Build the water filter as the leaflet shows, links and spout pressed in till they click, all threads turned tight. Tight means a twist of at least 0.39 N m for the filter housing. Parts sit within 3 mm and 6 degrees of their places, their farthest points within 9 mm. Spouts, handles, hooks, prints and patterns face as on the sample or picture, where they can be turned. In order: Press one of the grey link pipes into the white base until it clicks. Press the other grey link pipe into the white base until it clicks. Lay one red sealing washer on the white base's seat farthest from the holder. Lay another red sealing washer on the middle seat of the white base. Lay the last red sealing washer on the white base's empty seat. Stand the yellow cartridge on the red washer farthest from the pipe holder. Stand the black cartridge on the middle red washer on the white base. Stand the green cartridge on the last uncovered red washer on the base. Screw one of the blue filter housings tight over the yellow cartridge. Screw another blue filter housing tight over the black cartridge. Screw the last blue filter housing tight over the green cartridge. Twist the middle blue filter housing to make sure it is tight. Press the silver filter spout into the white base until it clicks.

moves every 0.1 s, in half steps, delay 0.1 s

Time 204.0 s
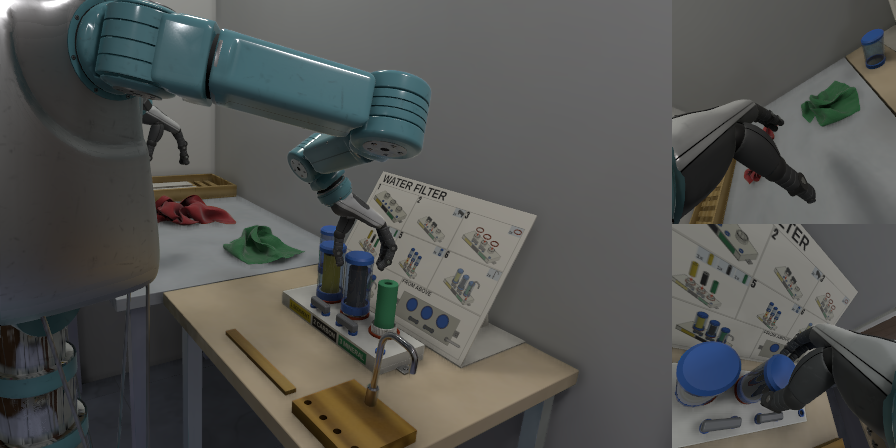C516 R518585483500600500598500519062t515508624i522586625m504585625e519511415 L401558559500600500445500416096t515512623i521394624m504394625e314511542

R498500501500390500500e501470419
R500500500500392500500
R500500500501404502500
R500498500501426502500e500474480
R503498500501444502500
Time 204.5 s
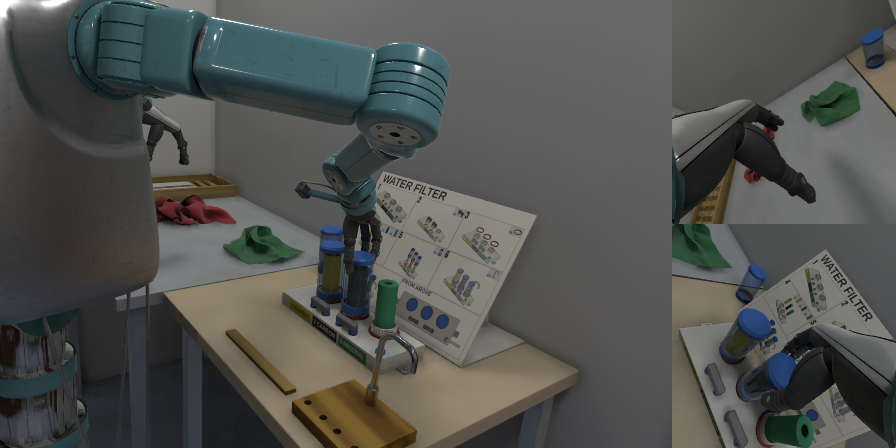C516 R517585483500600499539501592062t515508624i522586625m504585625e519505396 L401558559500600500445500416096t515512623i521394624m504394625e314511542

R503498500500448500500
R500500500500450500500
R500500500500452500500
R503500500500454500500e501508512
R501500502500454500500
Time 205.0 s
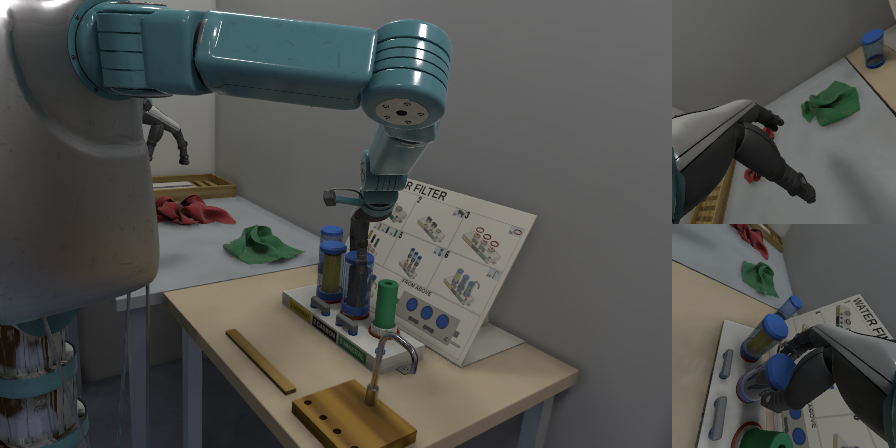C516 R518585483500600500491500600062t515508624i522586625m504585625e520499398 L401558560500600500445500416096t515512623i521394624m504394625e314511542

R497500500500452500500e499528506
R497500500500444500500e498536511
R499502498500422500500
R499500498500402500500
R500498500500390500500
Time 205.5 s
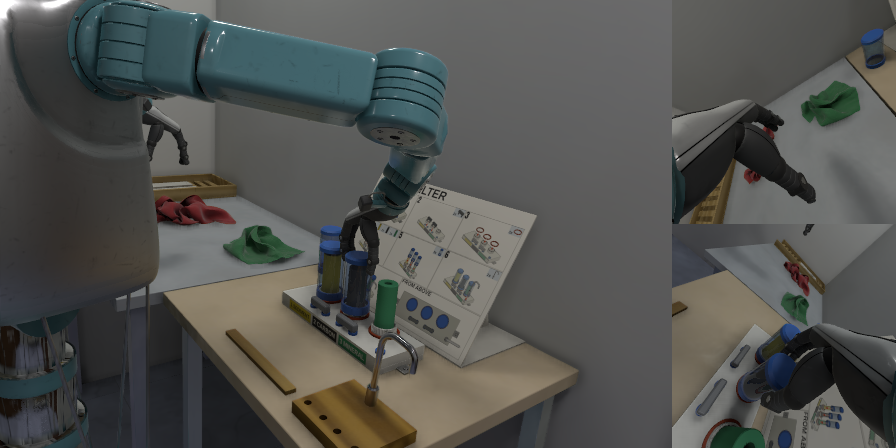C516 R518585483501600499443501582062t515508624i522586625m504585625e520507402 L401558559500600500445500416096t515512623i521394624m504394625e314511542

R500500500500388500500
R499500498500386500500e482512609
R500502497499386498500
R502500499499388496500e472500602
R502500499498388497500
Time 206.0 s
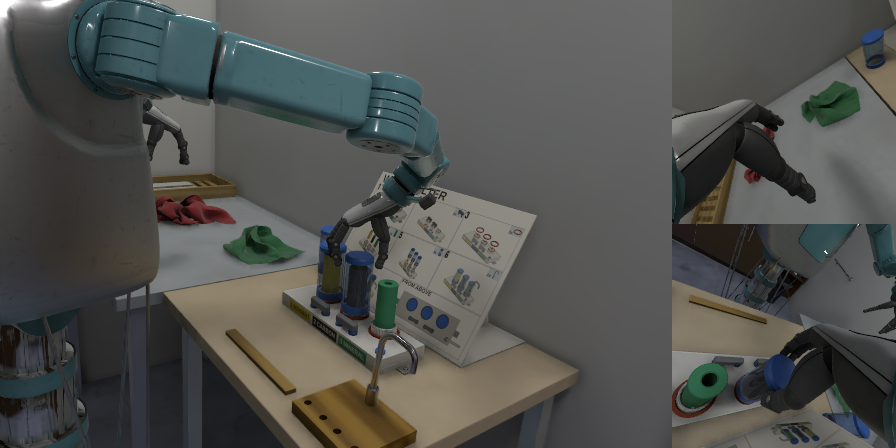C516 R517585483499600501400499494062t515508624i522586625m504585625e517512428 L402558560500600500445500416096t515512623i521394624m504394625e314511542

R504498499498386497500e470488573
R504500499498392497500
R506500501499410496500
R504500499500432497500e493484518
R503500498499464498500
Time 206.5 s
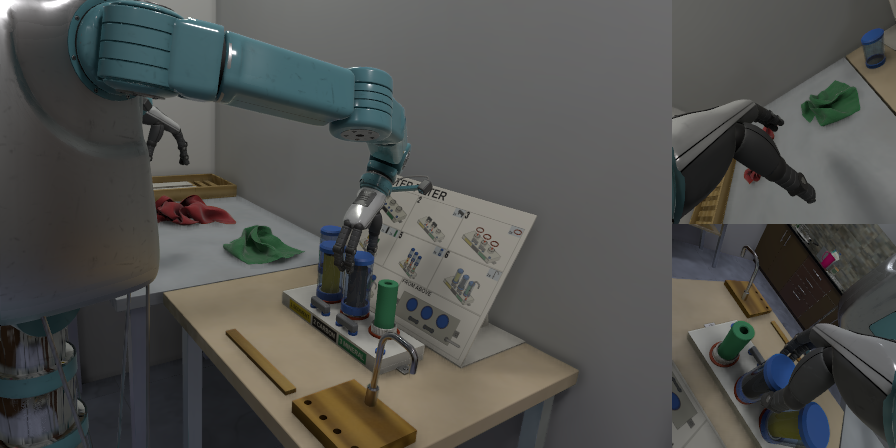C516 R518585483500600500448500415062t515508624i522586625m504585625e510510444 L401558560500600500445500416096t515512623i521394624m504394625e314511542

hold
hold
hold
R500500500t500505500i500495500m500496500
Rt500506500i500494500m500495500
Ri500494500m500495500
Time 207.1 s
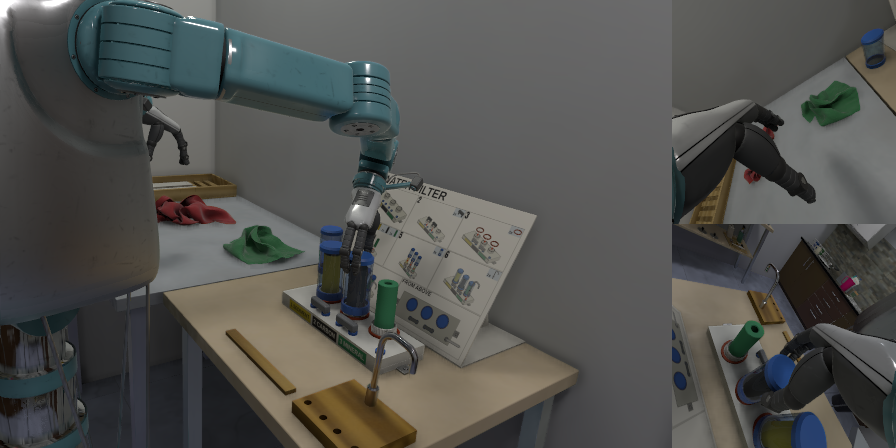C516 R518585482500600500462500407061t515509624i522585625m504585625e510509445 L401558560500600500445500416096t515512623i521394624m504394625e314511542

R501500502500504500500t500500501i500495500m500495500
R500500500500520500500i500495500m500495500
R499500498500544500500t500499500i500500501m500495500
R498502501501576502500m500495500
R498502501501600502500t501514498i499491499m500496499
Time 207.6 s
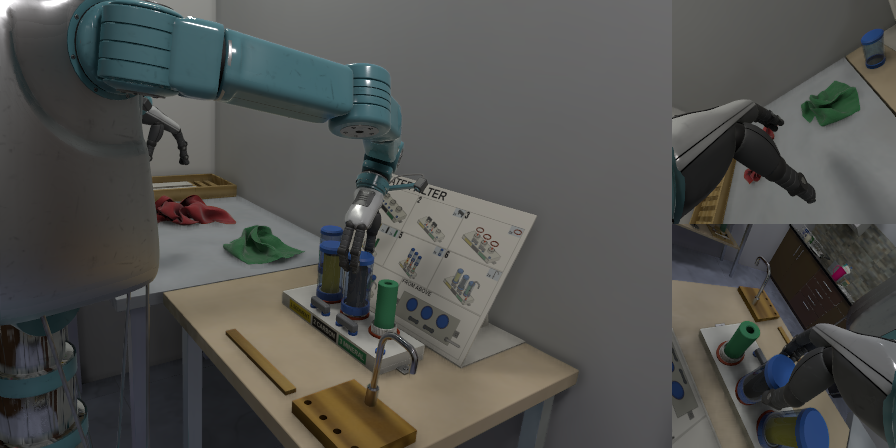C516 R518585482500600500448500415052t515511625i522578625m504577625e510510444 L401558559500600500445500416096t515512623i521394624m504394625e314511542

R500502500500610500500t502530494i499481496m500491497e526504442
R500500500500612500500t504540489i499474493m500486496
R501498502502614499500
R501498502502614499500t504540488i499472492m501483495e530488394
R501498502503614500500i498472492
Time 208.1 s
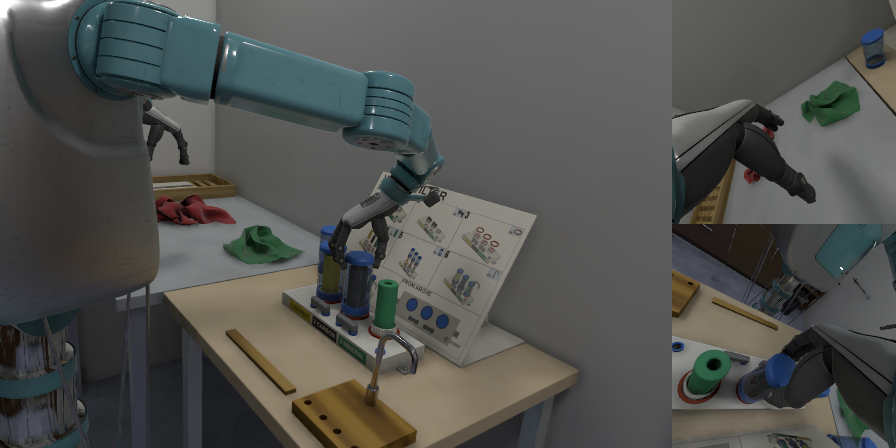C516 R518585483501600500400501496046t514515624i522576625m503576625e517512428 L401558560500600500445500416096t515512623i521394624m504394625e314511542

R501500502501614502500
R501500502501614502500e506476402
R503500500502608499500
R503500500502588499500e500468447
R503498500502566499500
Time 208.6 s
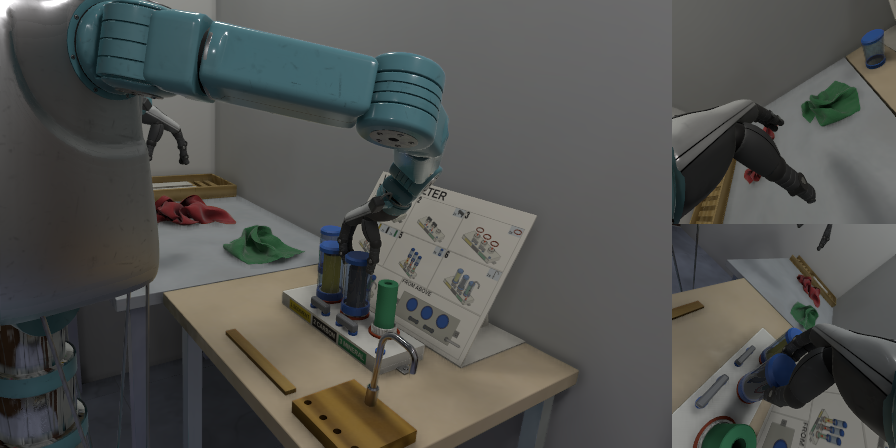C516 R517585483500600499445501584046t515515624i522576625m504576625e520506403 L401558560500600500445500416096t515512623i521394624m504394625e314511541

R503498500502552499500
R502500499502550499500
R502500499502550499500e498498484
R500500500500550500500
R500500500500550500500
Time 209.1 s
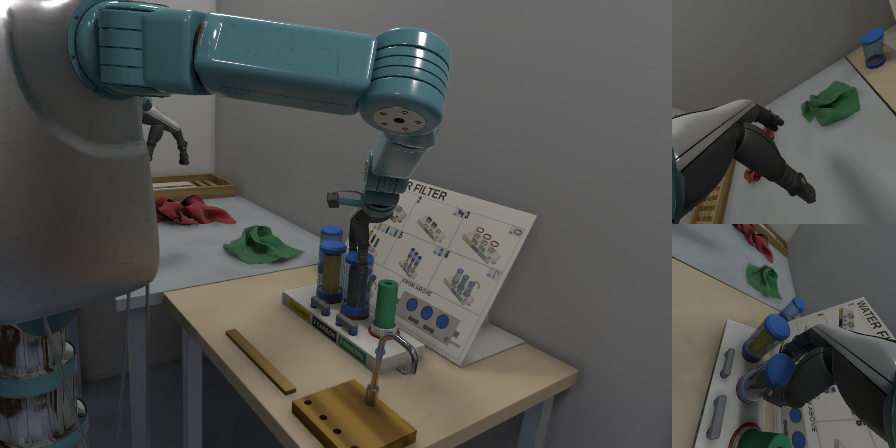C516 R517585483500600500496500600046t515515624i522576625m504576625e520502397 L401558560500600500445500416096t515512623i521394624m504394625e314511542

R502498499502552499500
R502500499502556499500
R502500499500574500500
R503500500500592500500
R503500500500606500500e503524563
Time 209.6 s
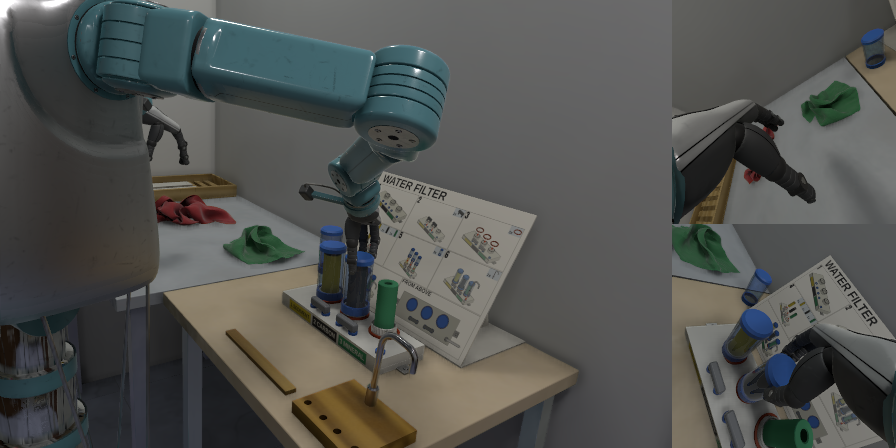C516 R518586483500600500547500588046t515515624i521576625m504576625e519507396 L401558560500600500445500416096t515512623i521394624m504394625e314511542

R502498499500612500500
R502498499502614499500
R502500499499612498500e489528594
R502498499499598498500
R502498499499580498500
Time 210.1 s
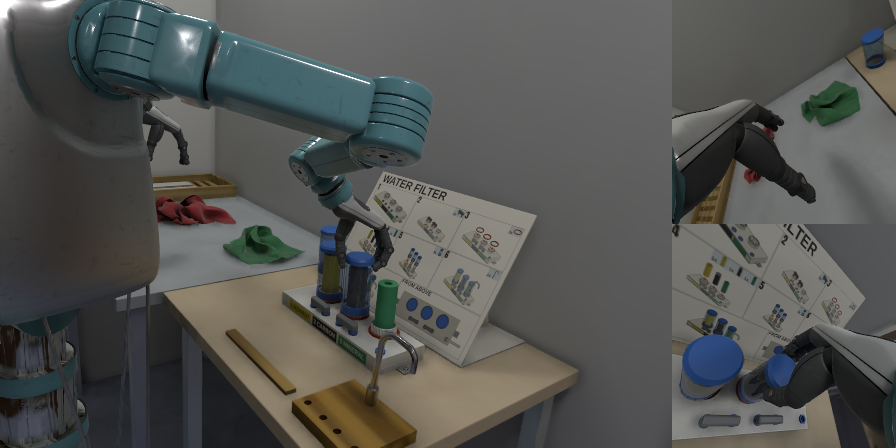C516 R518586483500600501600500507046t515514624i521576625m504576625e518514416 L402558559500600500445500416096t515512623i521394624m504394625e314511542

R500498497500550500500
hold
R500498500
R500498500499500498500
hold
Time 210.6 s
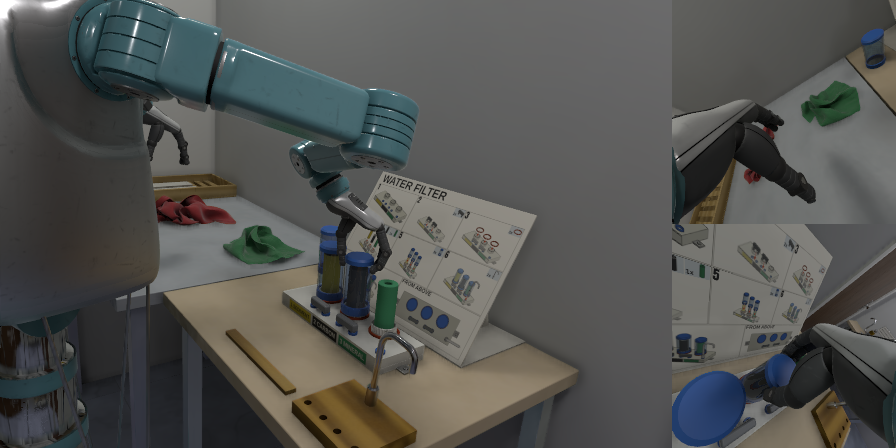C516 R518586483500600501595500469046t514514624i521576625m504576625e516517425 L402558560500600500445500416096t515512623i521394624m504394625e314511542

Rt504535491i499476494m501487497
Rt501515498i499490498m500494499
Rt500499500i500501500m500500499
R500500500t500499500m500501500
Rt500499500i500502500m500502500
Rt500499500i500502500m500502500
Rt500496500i500504500m500504500
Rt501493500i500508500m500508500
Rt501496500i500506500m501506500
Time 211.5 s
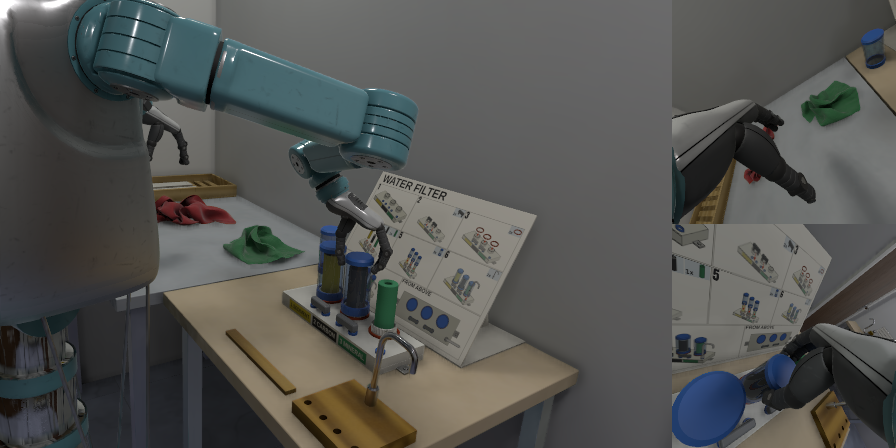C516 R518586483500600500595500469054t514510624i522580625m503579625e516517425 L401558560500600500445500416096t515512623i521394624m504394625e314511542

Rt501500500
Rt500502500
R500500500500490500500
R500500500500476500500i499500500
R500500500500444500500e513480460
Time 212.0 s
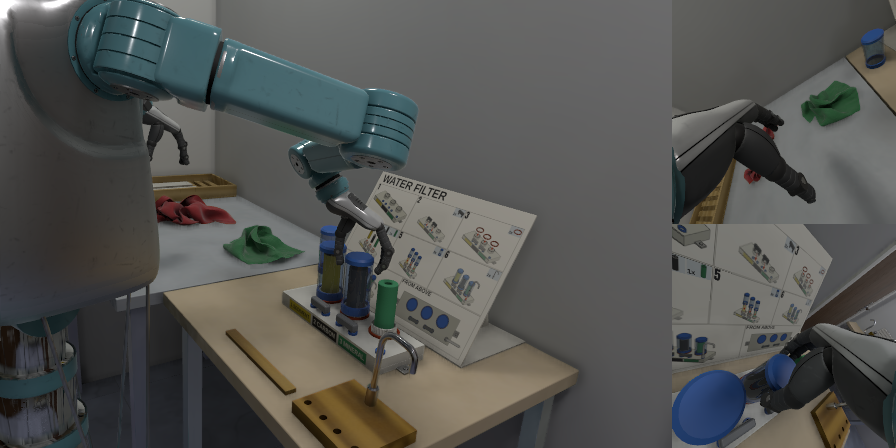C516 R518586483500600500596500471062t515508624i522585625m504585625e516517425 L401558560500600500445500416096t515512623i521394624m504394625e314511542

R500500500500410500500
R500500500500390500500
R499500498500384500500e510466404
R497500500501382502500
R497500500501384502500
